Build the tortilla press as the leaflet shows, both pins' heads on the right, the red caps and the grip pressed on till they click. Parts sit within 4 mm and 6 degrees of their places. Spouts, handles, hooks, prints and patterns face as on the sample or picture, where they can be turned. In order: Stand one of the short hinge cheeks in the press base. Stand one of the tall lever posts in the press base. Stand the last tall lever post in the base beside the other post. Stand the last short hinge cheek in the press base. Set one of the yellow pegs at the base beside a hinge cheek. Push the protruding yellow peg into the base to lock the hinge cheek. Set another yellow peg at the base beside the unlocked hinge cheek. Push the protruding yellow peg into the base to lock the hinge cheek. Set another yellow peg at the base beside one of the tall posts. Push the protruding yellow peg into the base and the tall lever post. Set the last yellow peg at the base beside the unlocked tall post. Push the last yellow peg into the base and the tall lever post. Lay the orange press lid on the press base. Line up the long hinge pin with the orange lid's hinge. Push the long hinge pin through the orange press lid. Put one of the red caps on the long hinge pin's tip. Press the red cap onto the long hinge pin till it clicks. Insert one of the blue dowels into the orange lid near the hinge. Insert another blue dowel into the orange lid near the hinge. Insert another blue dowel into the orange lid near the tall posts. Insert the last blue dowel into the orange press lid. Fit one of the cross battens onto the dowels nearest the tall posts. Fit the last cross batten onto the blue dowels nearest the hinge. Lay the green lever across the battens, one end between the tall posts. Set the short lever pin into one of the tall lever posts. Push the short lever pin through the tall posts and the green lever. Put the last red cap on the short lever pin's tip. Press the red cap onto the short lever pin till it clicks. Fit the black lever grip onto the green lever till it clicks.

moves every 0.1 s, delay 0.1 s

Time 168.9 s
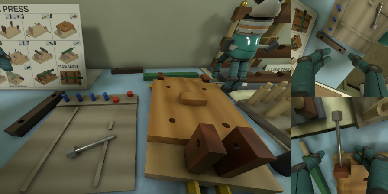C540 R569544328504600507486507401076t500453645i512546647m488546647e614464270 L424520295500600504548504412043t500530645i512470647m488470647e369453245 E500540

R501485500e501489499
R496475500500506502500
R486469499501516506500
R483472498501526509500
R488481497500534512500
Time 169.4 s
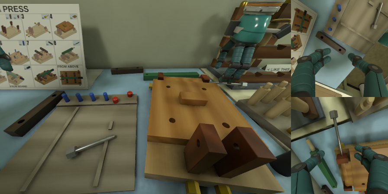C540 R565532328497600509464507407076t500453645i512546647m488546647e615458269 L424520295500600504548504412043t500530645i512470647m488470647e369453245 E500540

R500491496498538514500
R516497495497539515500e520497478
R527499495496540515500e523496473
R530500496494539515500e521498473
R531502497492538516500e518500475
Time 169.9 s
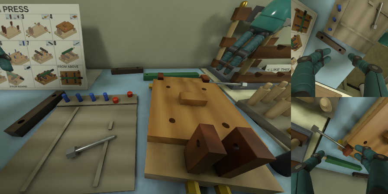C540 R572530325477597512412485456076t500453645i512546647m488546647e625457258 L424520295500600504548504412043t500530645i512470647m488470647e368453245 E500540

R533500500491538516500e516499476
R531506500491532514500e512502482
R524515500493522510500
R515516500496512505500
hold
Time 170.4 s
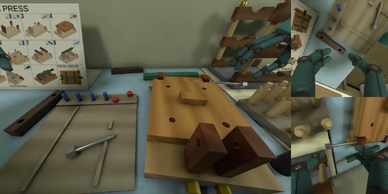C540 R586534325463592515408462507076t500453645i512546647m488546647e631458249 L424520295500600504548504412043t500530645i512470647m488470647e368452245 E500540

hold
R500500500500500500500
hold
hold
R499509501
